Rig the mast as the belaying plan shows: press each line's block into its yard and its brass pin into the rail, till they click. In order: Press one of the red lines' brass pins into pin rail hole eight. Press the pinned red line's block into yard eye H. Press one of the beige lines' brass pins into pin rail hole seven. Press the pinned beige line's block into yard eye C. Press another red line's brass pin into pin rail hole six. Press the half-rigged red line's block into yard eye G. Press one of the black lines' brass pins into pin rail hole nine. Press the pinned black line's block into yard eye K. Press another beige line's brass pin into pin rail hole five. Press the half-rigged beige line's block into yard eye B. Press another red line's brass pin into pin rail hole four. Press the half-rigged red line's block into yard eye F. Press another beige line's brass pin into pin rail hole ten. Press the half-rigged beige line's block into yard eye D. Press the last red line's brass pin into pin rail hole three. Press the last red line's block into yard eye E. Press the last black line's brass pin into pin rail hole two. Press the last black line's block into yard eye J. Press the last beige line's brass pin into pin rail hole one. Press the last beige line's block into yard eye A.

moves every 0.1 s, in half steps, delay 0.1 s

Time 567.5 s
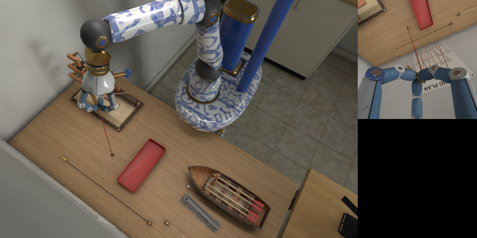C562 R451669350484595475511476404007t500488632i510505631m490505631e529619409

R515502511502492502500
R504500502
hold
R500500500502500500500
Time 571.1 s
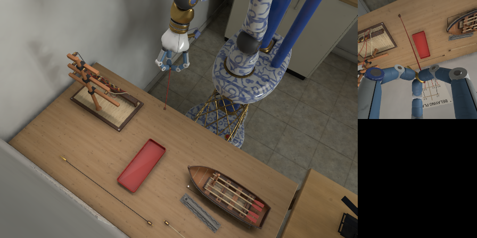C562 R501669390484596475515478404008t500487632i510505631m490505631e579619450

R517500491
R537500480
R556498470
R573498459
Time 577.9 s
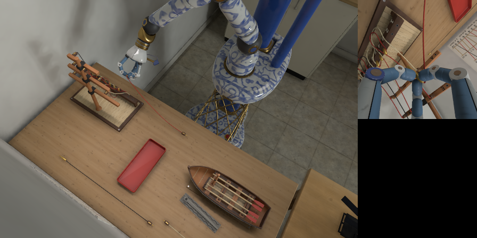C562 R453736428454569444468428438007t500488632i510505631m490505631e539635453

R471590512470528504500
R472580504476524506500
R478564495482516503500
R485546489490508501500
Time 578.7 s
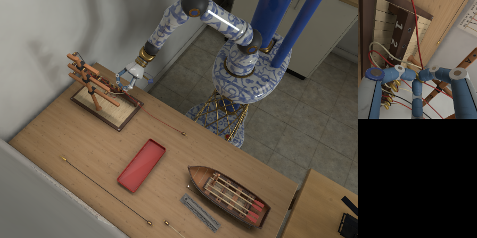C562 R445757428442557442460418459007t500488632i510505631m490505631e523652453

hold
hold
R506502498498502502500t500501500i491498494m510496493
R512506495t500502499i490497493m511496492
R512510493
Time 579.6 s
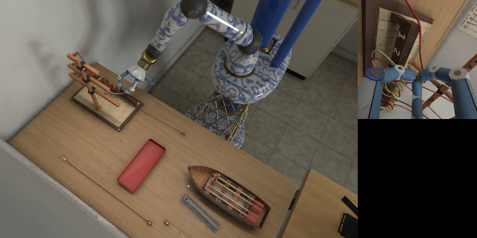C562 R447760426441556442461417460007t500489631i510505631m490505631e522654452

R494506506
R493502509
R492500507
Rt500504497i491495494m508496495
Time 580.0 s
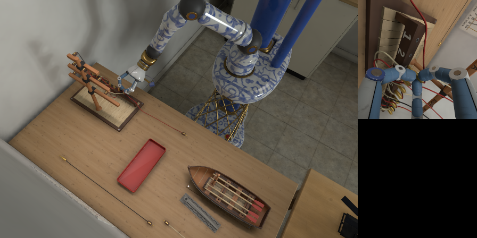C562 R446761427441556442461417460007t500489631i510505631m490505631e521655453

hold
Rt500504498
hold
Ri492497494
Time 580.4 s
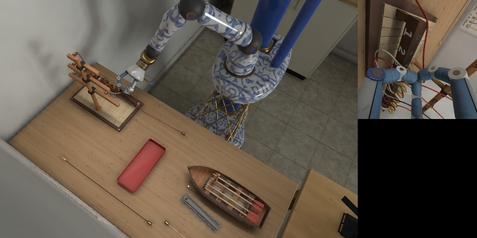C562 R446761428441556442461417460004t500492628i509504632m490504632e521655453

hold
R500500502m509497494
R498502502498502502500
R498508500
R500512500
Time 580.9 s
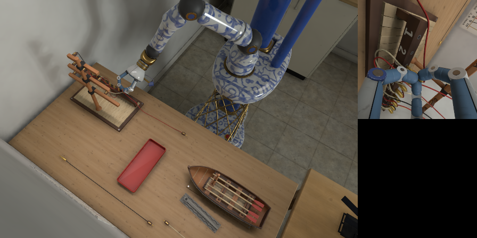C562 R445762428440555442461416461004t500492628i509504632m490504632e520656453

R500510500
R500510502
R500508500t500500501i491496494
hold
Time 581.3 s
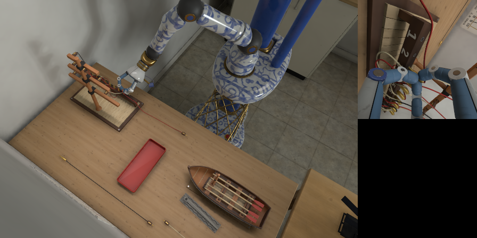C562 R445763428440555442462416461003t500493628i509505632m490505632e520657453

hold
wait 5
Ri491496493
R500504500502500498500t500502500i488494490m512494491
R498504498508500493500t500505498i483492486m517492487
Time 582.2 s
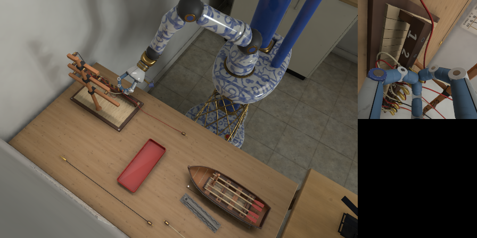C562 R445764428440555442461416461003t500493628i509505632m490505632e520657453

R498504498507500491500i483491485m517492486
R502504502498500500500
R504506504494500506500m517492485
R500506502500500500500
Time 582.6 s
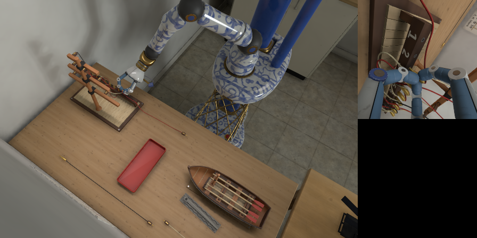C562 R446764428441556443460417460002t500494627i509505632m490504632e520657453

R498506498506500494500t500503499
R498508498504500496500
R500508500500500502500
R502508500498500502500
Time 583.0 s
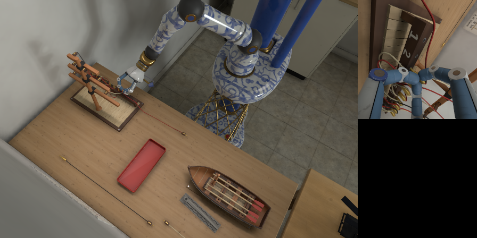C562 R445765428441558443459418459002t500494627i509505632m490504632e520657452

hold
hold
hold
R500502500t500501501i484492486m516494486
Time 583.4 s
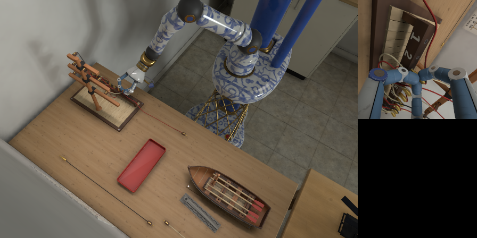C562 R445765428441557443460418460002t500494627i509505632m490504632e519657452

R500500500t500500501i488495491m512496491
Ri496498497m504498497
Rt500499500i500501500m499500500
Ri501501500m499501500
Rt500498499i502501500m498501500
Rt500497500i502501500m498502500
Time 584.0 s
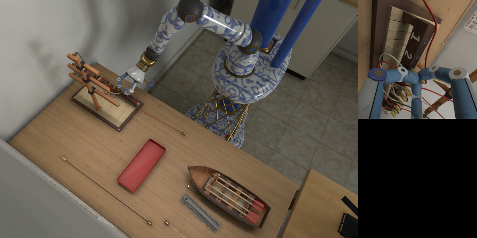C562 R445765428441557443460418459005t500493627i511505632m489505632e520657452

Rt500497500i503502500m497502500
Rm497502500
Rt500499500m497502500
hold
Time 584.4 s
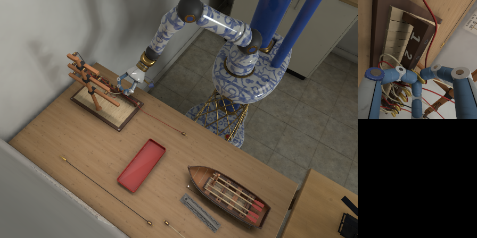C562 R445765428441557443460418459012t500490627i514507632m486507631e520657452

R500498500m498501501
R500494500
R500486500
R500476500502498498500t500497502i501501500m501500500
R500470500506498498500t500495504
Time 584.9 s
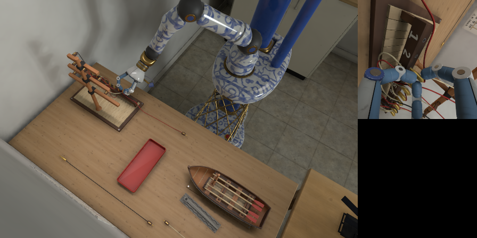C562 R445763428441557443460418459013t500490627i514507632m485508632e521655452

R500470496518494493500t500495504e526464494
R500476494531488486500m500501500
R498480496541482481500
R496484496547480477500t500499501
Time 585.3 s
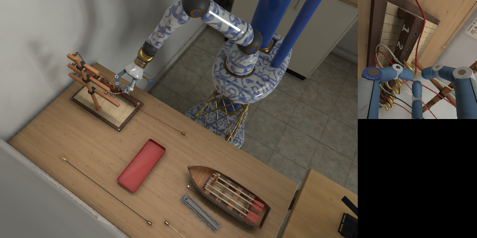C562 R446758428449570450458429444017t500484631i515508632m485508632e526648449

R494486496548478475500t500499501e517500429
R494488494546476475500e508520413
R496492494546474471500
R498494496546474469500t500502500i498499500m502499500
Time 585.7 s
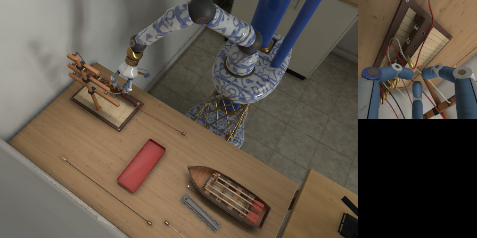C562 R445755427469590469460459418018t500483632i515508632m485509632e528651434

R498498496544474467500t500505500i496498500m504498500
R498504496540474467500
R500506498530478474500t500504500i496498500m504498500
R500506500521484483500t500504500i496498500m504498500
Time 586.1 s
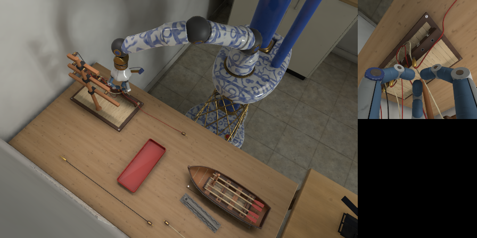C562 R445755427495600495471494405010t500488632i511506632m489507632e524664425

R502504500509492489500t500504500i496498500m504497500
Rt500504500i496498500m504497500
R500500500500500500500t500505500i496498500m504497500
Rt500505500i496497500m504497500
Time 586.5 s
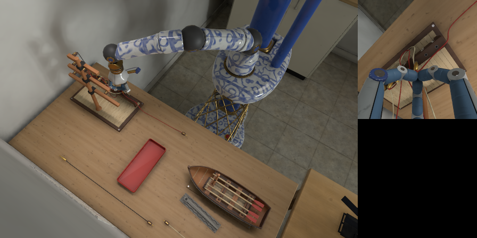C562 R445756428501600501476501403001t500492633i507504633m493504633e522668425

Rt500506499i495497499m505497499
R500502500t500507499i494496499m506496499
R500508502i493496498m507496498
R500518504t500506495i493495494m507495494
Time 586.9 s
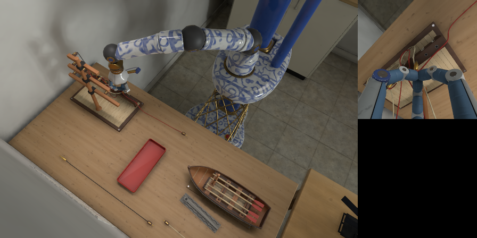C562 R445756428501600501476501403000t500494636i507505636m493505636e522668425

R500524504498500500500t500514488i483489484m517489484
R500524502t500522480i474484471m526484471
R500522502t500525475i470482462m530482462
R500526502t500525476i471482463m530483463
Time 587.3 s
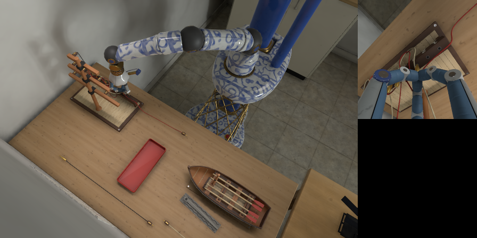C562 R445760428500600500476501403000t500496634i505504634m494504634e521669425

R502530500t500524478i472482465m530482465
R502536500
R500532500
R500536500
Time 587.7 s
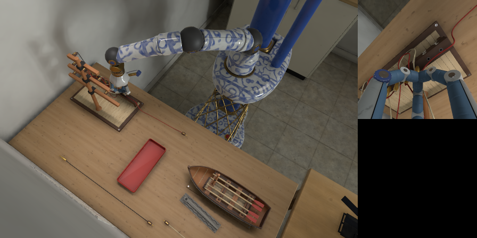C562 R445762428500600500476500403000t500496633i504505633m494504633e521670425

R500536500
Ri472482467
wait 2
R498522502
R496510502
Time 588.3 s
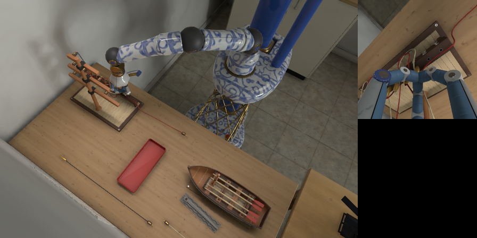C562 R445762428500600500476500403000t500496633i504505633m494504633e521670425

R496508500m529482466
R500512496i472482466
R504514496
R506516498e501506490
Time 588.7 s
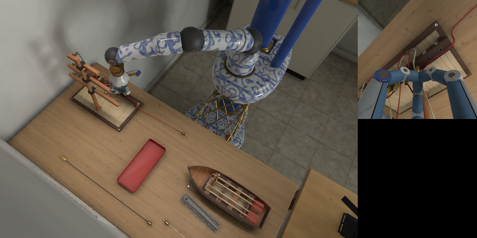C562 R445762428500600500476500403000t500496633i504505633m494504634e521670425

R504518502
R502520506
R498522504
R496524502
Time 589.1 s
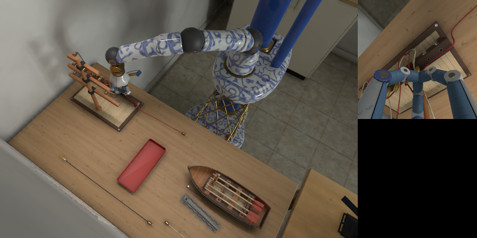C562 R445762428500600500476500403000t500496633i504505633m494504633e521670425

R498528500
R500530500
R502532500
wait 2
R500528500t500521481i474483470m527484470
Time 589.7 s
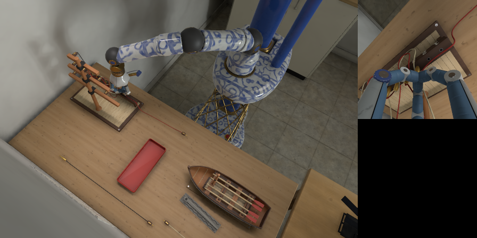C562 R445762428500600500476500403000t500496633i504505633m494504633e521671425

R500522500t500510491i486490485m516490485
R500512500t500495498i502499497m500499497
R500500500t500490500i508502500m494503500
R500480502t500490501m493504501
R502462504
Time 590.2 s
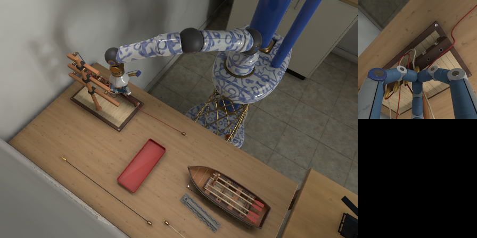C562 R445761428501600500476501403008t500487632i510506632m490506632e521670425

R509454509t500498500m498501500
R515456521t500501500
R527458540
R536462556
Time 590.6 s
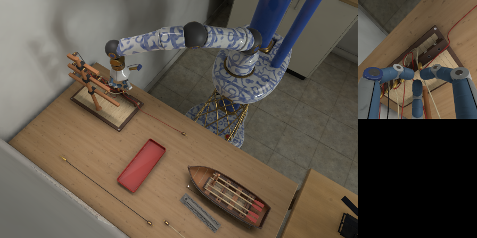C562 R448751433500600500476500403012t500486632i512507633m488507632e525662427

R540470563e527452512
R540478561
R533484548
R522490533
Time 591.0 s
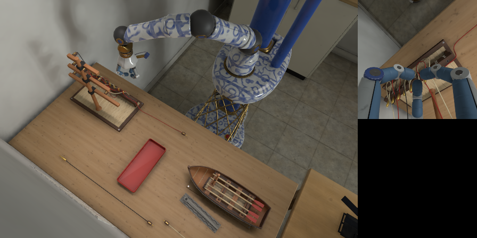C562 R456746445500600500476500403012t500486632i512507633m488507632e530652430

R509496513
R502498504
hold
hold
hold
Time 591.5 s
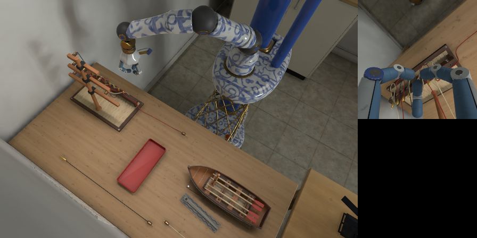C562 R457745447501600500476501403012t500486632i512507633m488507632e530651430

Rt500492507i507504507m493504507
Rt500474515i525515516m475514516
Rt500451516i544526516m456525516
Rt500445507i545526507m455526507
Rt500461499i535520498m465521498
